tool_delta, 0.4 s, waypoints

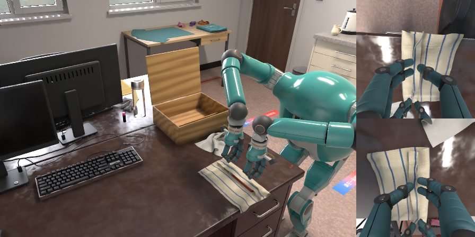R 234 742 917, -1 100 1, 82 0 57, 6, tips 0 -12 145, 12 11 146, -12 10 146. L 302 739 813, -1 100 0, -83 -1 -56, 6, tips 0 12 145, 12 -12 146, -12 -11 146. Base. Camera 810, 0 51 86, 100 -1 0

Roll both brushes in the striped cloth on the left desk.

R494511507500500500494t500504499i500497499m500496499 L496488506500500500494t500496499i500503499m500503499
